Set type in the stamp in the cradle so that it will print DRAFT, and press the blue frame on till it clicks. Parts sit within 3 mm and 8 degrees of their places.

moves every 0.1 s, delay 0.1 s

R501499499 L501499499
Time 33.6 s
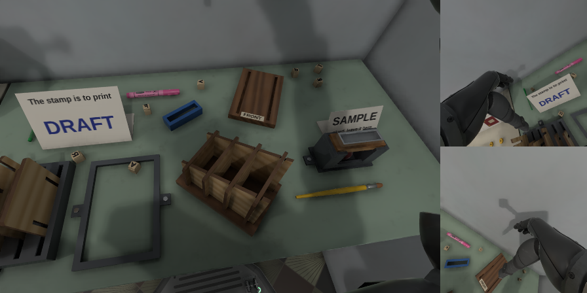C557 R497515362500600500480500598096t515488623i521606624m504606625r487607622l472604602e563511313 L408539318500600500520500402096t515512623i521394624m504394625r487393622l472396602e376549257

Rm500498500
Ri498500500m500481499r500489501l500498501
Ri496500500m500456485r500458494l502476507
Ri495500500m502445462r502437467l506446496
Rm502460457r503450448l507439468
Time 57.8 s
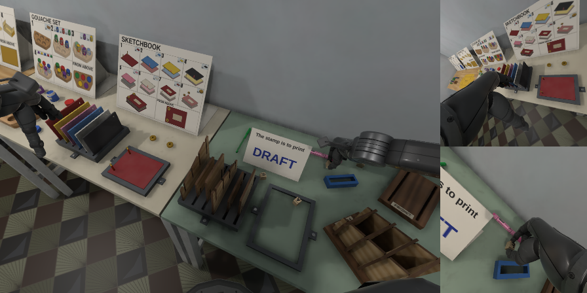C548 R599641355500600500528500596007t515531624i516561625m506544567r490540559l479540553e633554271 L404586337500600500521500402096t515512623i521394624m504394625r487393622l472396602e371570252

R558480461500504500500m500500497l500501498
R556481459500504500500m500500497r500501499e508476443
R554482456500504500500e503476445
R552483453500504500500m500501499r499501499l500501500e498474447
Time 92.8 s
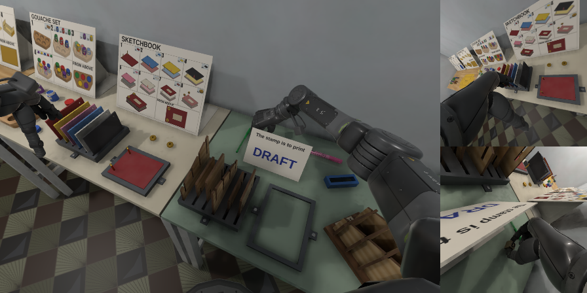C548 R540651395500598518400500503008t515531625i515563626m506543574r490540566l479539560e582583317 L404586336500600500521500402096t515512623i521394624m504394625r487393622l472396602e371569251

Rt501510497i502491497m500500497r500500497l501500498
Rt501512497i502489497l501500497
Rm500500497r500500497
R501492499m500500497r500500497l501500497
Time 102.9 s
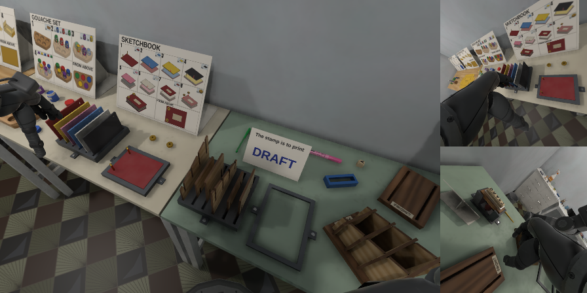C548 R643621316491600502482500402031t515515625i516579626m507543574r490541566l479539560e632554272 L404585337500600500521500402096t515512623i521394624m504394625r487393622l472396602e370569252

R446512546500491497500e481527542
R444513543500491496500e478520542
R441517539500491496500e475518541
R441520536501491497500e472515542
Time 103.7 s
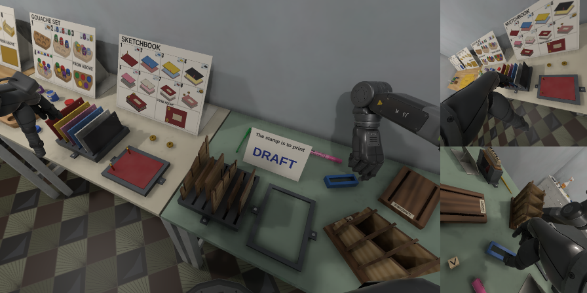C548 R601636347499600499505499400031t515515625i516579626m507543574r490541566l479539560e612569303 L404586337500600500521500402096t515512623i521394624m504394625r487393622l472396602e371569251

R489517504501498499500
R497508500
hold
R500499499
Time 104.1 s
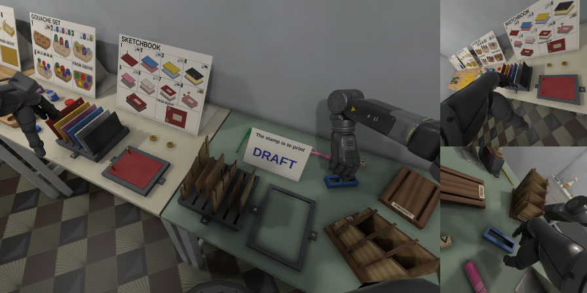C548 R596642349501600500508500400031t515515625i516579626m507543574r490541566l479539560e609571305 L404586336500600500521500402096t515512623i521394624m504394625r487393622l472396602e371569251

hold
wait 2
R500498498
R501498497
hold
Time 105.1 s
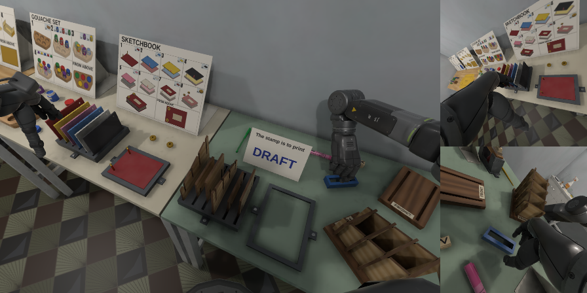C548 R597642348500600500508500400031t515515625i516579626m507543574r490541566l479539560e610571304 L404586337500600500521500402096t515512623i521394624m504394625r487393622l472396602e371569251

R514510492t500501500i500498500
R511515493
R507518495t500498500
R503517498t500502500i500497500
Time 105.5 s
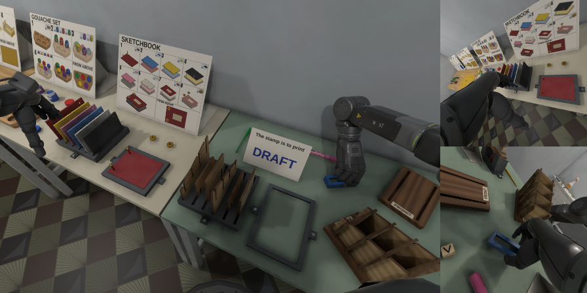C548 R601648346500600500508500400028t515517624i515576626m507543574r490541566l479539560e611572302 L404586337500600500521500402096t515512623i521394624m504394625r487393622l472396602e370569252

R501511499t500505500i500495500
R500505499t500505500i500495500
R500500499t500505500i500495500
Rt500504500i500494500
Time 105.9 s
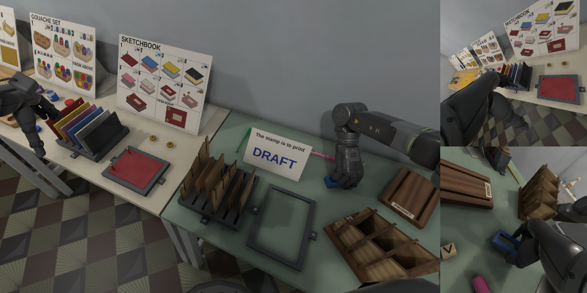C548 R602651346500600500508500400020t515522625i515571626m507543574r490541566l479539560e610574303 L404586337500600500521500402096t515512623i521394624m504394625r487393622l472396602e371569251

Rt500499500i500497500
Rt500508498i500492498m500500499l500500499
Rt501517496i502484495m500500497r500500497l500500498
Rt502524493i503478493l501500497
Rm500500497r500500497
R502494498500501500500t502524493i503478493m500500497r500500497l501501497
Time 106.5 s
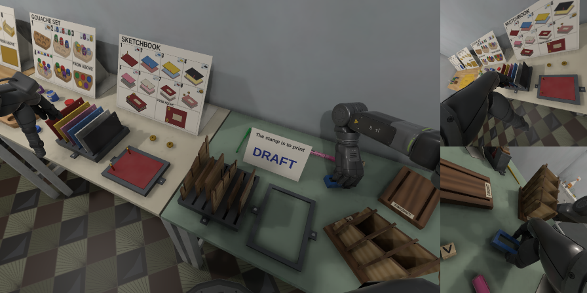C548 R602651346500600500508500400018t515523624i515568625m507543571r490541563l479539557e610574302 L404586337500600500521500402096t515512623i521394624m504394625r487393622l472396602e371569251

R505486496t502523494m500500497
R514477491500503500500m500500497r500500497l500500498
R526473483500505500500m500500497r500500497l500500498
R539472474500508500500
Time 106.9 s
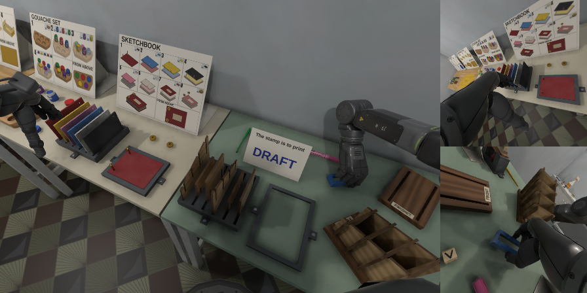C548 R604647344500600500506500400017t515523624i515568625m507543568r491541560l479540555e613571300 L404586337500600500521500402096t515512623i521394624m504394625r487393622l472396602e371569251

R546471466500509501500m500500497r499501498l500501498
R548471461500510501500
R547473458500510500500
R545474454500511500500m500501499r500501498l500501499
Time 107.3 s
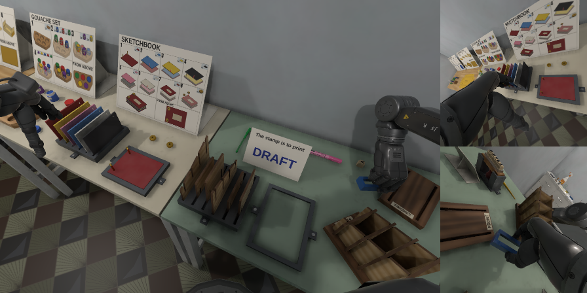C548 R620636333500600500495500400017t515524624i515568625m507543564r490541558l479540552e625563287 L404586337500600500521500402096t515512623i521394624m504394625r487393622l472396602e370569252

R542475452500511500500
R538476449500511500500
R535478446499511500500
R531480442499511500500
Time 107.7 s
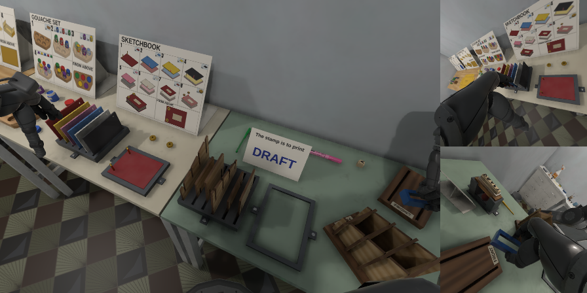C548 R638627314500600501480501402018t515524624i515568625m507544563r490542556l478541551e633551269 L404586337500600500521500402096t515512623i521394624m504394625r487393622l472396602e370569252

R528482440499512500500e505471453
R524484438500511500500
R520488437500511500500
R515494439499510500500
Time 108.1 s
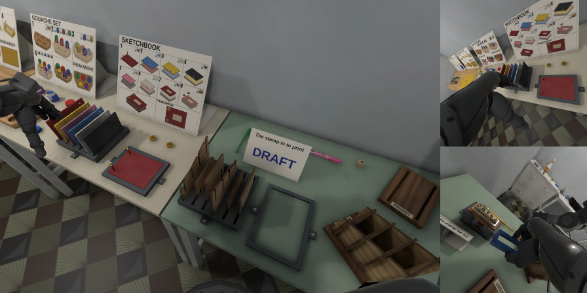C548 R649620291500600500465500406018t515524624i515568625m507544563r490542556l478541551e636540250 L404586337500600500521500402096t515512623i521394624m504394625r487393622l472396602e370570252

R510501445499509500500
R506508460500507500500e495490478
R503512476e498500488
R501511490500502500500
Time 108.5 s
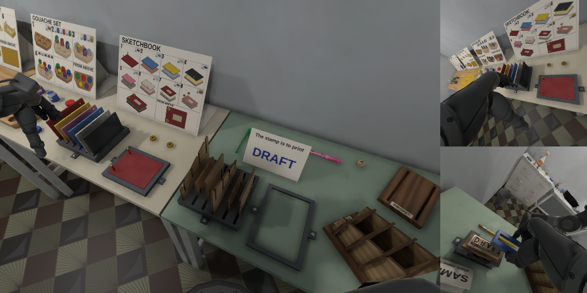C548 R655621268500600501453501412018t515524624i515568625m507544563r490542556l478541551e633531236 L404586337500600500521500402096t515512623i521394624m504394625r487393622l472396602e370570252

R500506497
hold
hold
hold
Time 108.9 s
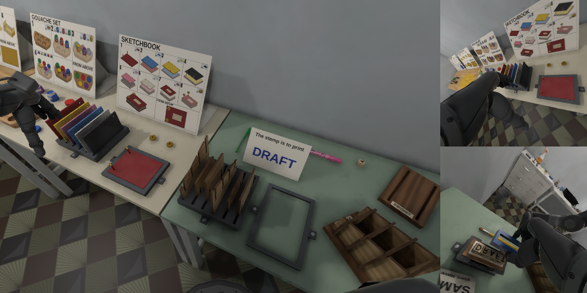C548 R655623266500600500452500412018t515524624i515568625m507544563r490542556l478541551e633532236 L404585337500600500521500402096t515512623i521394624m504394625r487393622l472396602e370569252

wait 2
R498498502
hold
R498499502
hold
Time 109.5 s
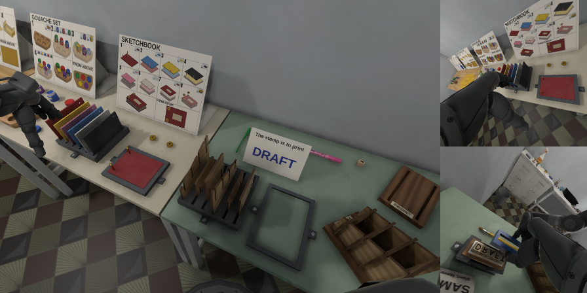C548 R655623267500600500452500412018t515524624i515568625m507544563r490542556l478541551e633532236 L404585337500600500521500402096t515512623i521394624m504394625r487393622l472396602e370569252

hold
hold
R511498504500498500500
R522498507500497500500
R528499508499496500500
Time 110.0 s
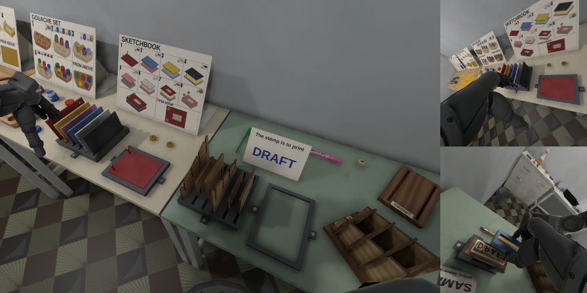C548 R659623268500600500454500411018t515524624i515568625m507544563r490542556l478541551e634533239 L404585337500600500521500402096t515512623i521394624m504394625r487393622l472396602e370569252

R524501507499497500500
R514504504500498500500
R505508502
R500511501
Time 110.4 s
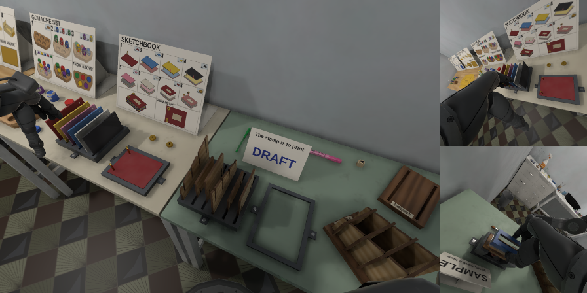C548 R665625269499600500456500410018t515524624i515568625m507544563r490542556l478541551e635536243 L404585337500600500521500402096t515512623i521394624m504394625r487393622l472396602e370569252

R499512500500500499500
R499511500
R499508500
R499504501
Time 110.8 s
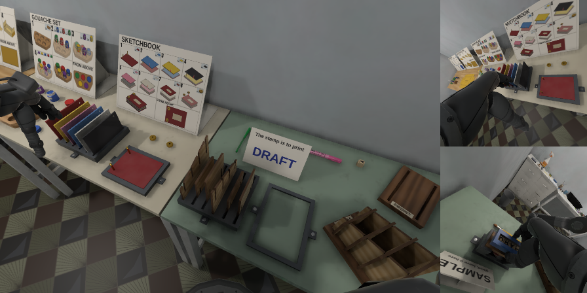C548 R666630269500600500456500410018t515524624i515568625m507544563r490542556l478541551e635537245 L404585337500600500521500402096t515512623i521394624m504394625r487393622l472396602e370569252

hold
hold
hold
R498501500
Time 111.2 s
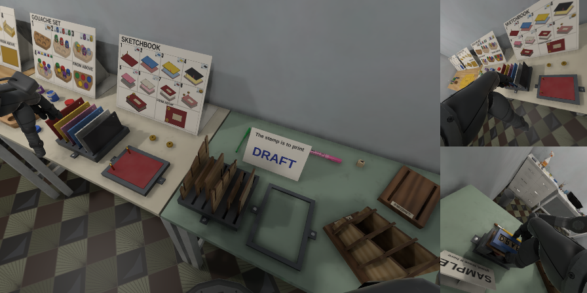C548 R666630269500600500456500410018t515524624i515568625m507544563r490542556l478541551e635538246 L404585337500600500521500402096t515512623i521394624m504394625r487393622l472396602e370569252

R498503500
R498504501
R499504501
R499504500
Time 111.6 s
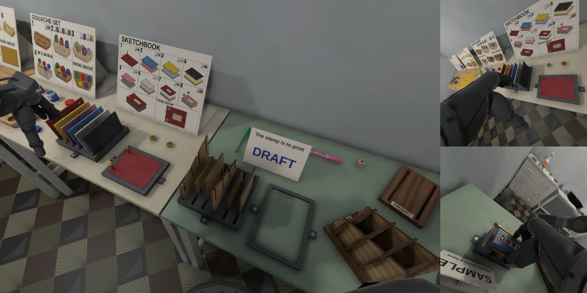C548 R665632269500600500456500410018t515524624i515568625m507544563r490542556l478541551e635538247 L404585337500600500521500402096t515512623i521394624m504394625r487393622l472396602e370569252

R499504500
R499502501
R499499501
R499497501
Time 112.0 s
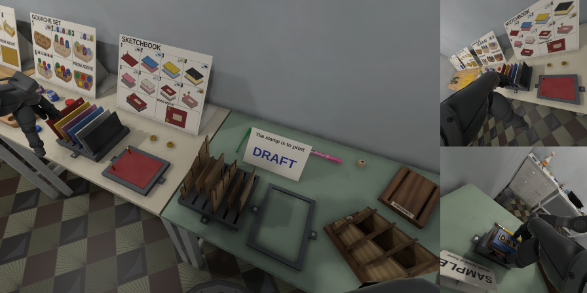C548 R666632269500600500456500410018t515524624i515568625m507544563r490542556l478541551e636538247 L404585337500600500521500402096t515512623i521394624m504394625r487393622l472396602e371569252

R499496501
hold
hold
hold
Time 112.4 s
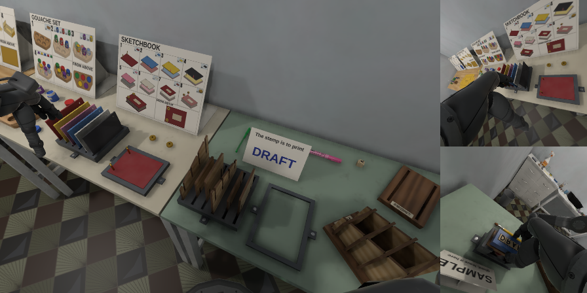C548 R665631270500600500456500410018t515524624i515568625m507544563r490542556l478541551e635538246 L404585337500600500521500402096t515512623i521394624m504394625r487393622l472396602e370569252

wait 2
R499499500
R499500500t502518496i502483496r500501500
Rt501506499i501494499
Rt500499500i500501500r500499500
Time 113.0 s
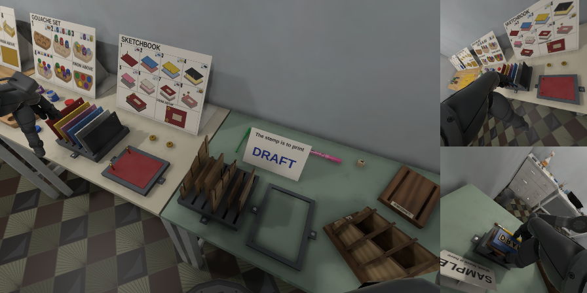C548 R665632269500600500456500410019t515523624i515569626m507544563r490543556l478541551e635538246 L404585337500600500521500402096t515512623i521394624m504394625r487393622l472396602e370569252

Rt500499500r500499500
Rt500498500i500501500
Rt500498500i500502500
Rt500495500i500505500m500500502r500500501l500499501
Rt500496500i500505500m500499506r500499502l500499504
Rt500498500m500499507r500499506l500499503
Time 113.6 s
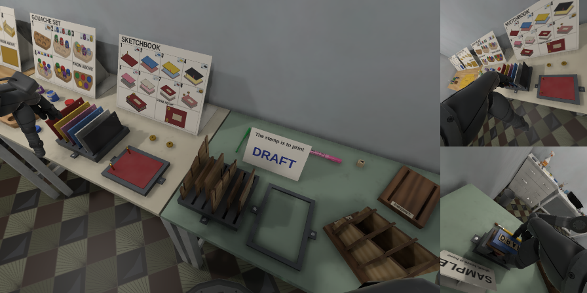C548 R665632269500600500456500410026t515518624i515574626m507544564r490541557l478541552e635538246 L404585337500600500521500402096t515512623i521394624m504394625r487393622l472396602e370569252

Rm500500506r500499504l501499506
R499497501t500499500i500502500m499500505r500500503
R499487501t500493500i500507500r500500502l501499504
R497475500t500491500i500509500r500500502l500500502e499493487
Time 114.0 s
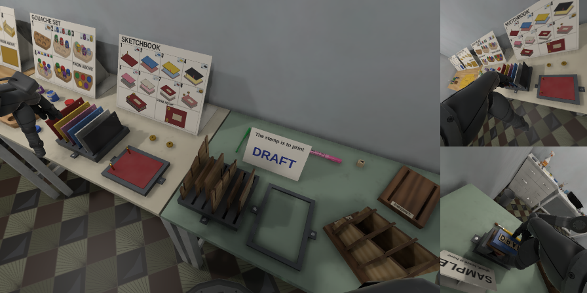C548 R665631270500600500456500410029t515517624i515577626m506543573r490540562l479539558e635537246 L404585337500600500521500402096t515512623i521394624m504394625r487393622l472396602e370569252

R490463498m500500501r500500502e496485477
R481456497r500500502e494481472
R474455495r500500502e492479471
R470457494
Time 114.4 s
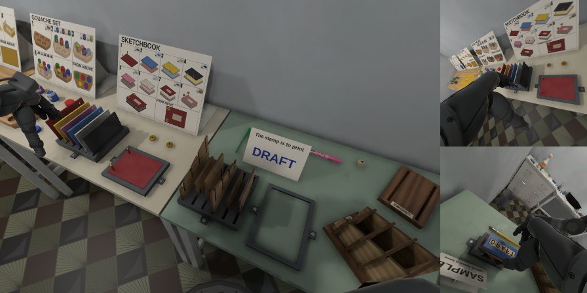C548 R661617269500600500457500410041t515508624i515585626m506543574r490540565l479539560e633531235 L404585337500600500521500402096t515512623i521394624m504394625r487393622l472396602e370569252

R472466495e490478481
R478475496e491478490
R487486499e494485497
hold
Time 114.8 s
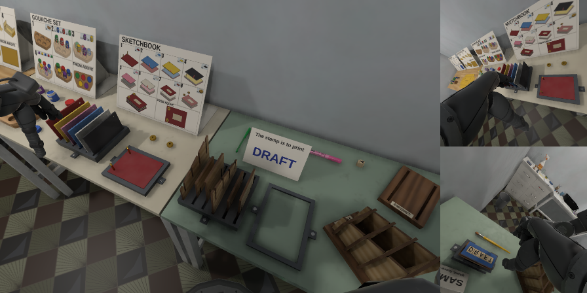C548 R652605267501600500457500410041t515508624i515585626m506543574r490540566l479539560e630522230 L404585337500600500521500402096t515512623i521394624m504394625r487393622l472396602e370569252

R498499501
hold
hold
hold
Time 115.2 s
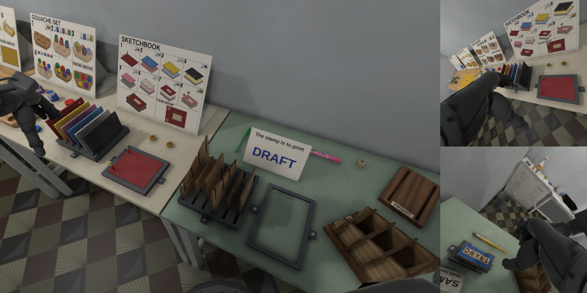C548 R651604266500600500456500410041t515508624i515585626m506543574r490540566l479539560e629522230 L404585337500600500521500402096t515512623i521394624m504394625r487393622l472396602e370569252

R499499501
hold
hold
hold
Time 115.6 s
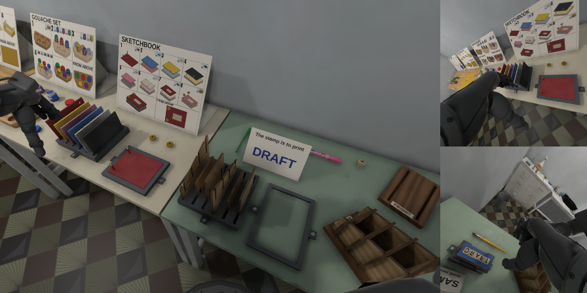C548 R651604266500600500456500410041t515508624i515585626m506543574r490540566l479539560e630522230 L404585337500600500521500402096t515512623i521394624m504394625r487393622l472396602e370569252

hold
hold
hold
hold
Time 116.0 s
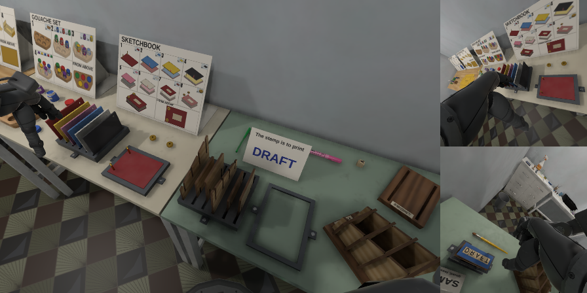C548 R651604266500600500456500410041t515508624i515585626m506543574r490540566l479539560e630522230 L404585337500600500521500402096t515512623i521394624m504394625r487393622l472396602e370569252

done
